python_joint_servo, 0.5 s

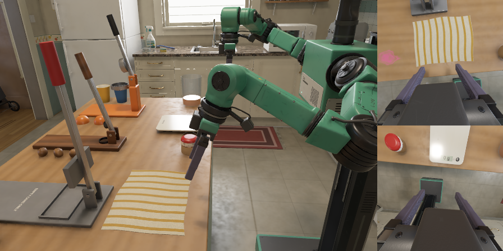R joints 114 49 -85 118 115 -102 73, 401 -129 220, 0 0 -100, 0 -100 0, 80. L joints 36 67 -21 112 69 -94 27, 504 363 126, 35 -1 -94, -1 -100 1, 80. Torso joints 776. Camera 445 932 485, 10 -91 -41, -99 -10 -2
right.servo_j([1.994, 0.857, -1.485, 2.066, 2.013, -1.781, 1.270])
right.gripper.move(0.080)
left.servo_j([0.634, 1.174, -0.366, 1.947, 1.200, -1.645, 0.478])
left.gripper.move(0.080)
torso.move(0.776)

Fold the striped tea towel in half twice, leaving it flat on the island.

right.servo_j([1.995, 0.863, -1.485, 2.069, 2.016, -1.787, 1.268])
left.servo_j([0.726, 0.910, -0.574, 1.656, 0.913, -1.422, 0.401])
